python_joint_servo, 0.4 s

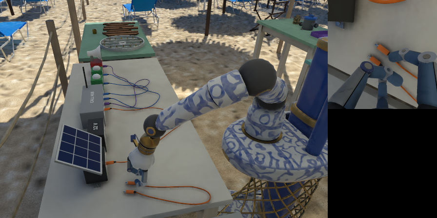R joints -46 53 -50 103 61 33 159, 601 64 39, 31 -8 -95, -92 24 -32, 31, tips 0 27 103, 18 11 133, -19 11 133. Torso joints 522. Base. Camera 638 680 735, -20 -82 -54, -97 23 1
arm.servo_j([-0.802, 0.927, -0.867, 1.792, 1.069, 0.568, 2.775])
arm.gripper.move(0.031)
arm.move_thumb(0.000, 0.027, 0.103)
arm.move_index(0.018, 0.011, 0.133)
arm.move_middle(-0.019, 0.011, 0.133)
torso.move(0.522)
base.move(0.000, 0.000, 0.000)

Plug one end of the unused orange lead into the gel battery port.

arm.servo_j([-0.792, 0.964, -0.845, 1.791, 1.090, 0.546, 2.784])
arm.gripper.move(0.032)
arm.move_thumb(0.000, 0.029, 0.102)
arm.move_index(0.018, 0.010, 0.133)
arm.move_middle(-0.018, 0.012, 0.134)
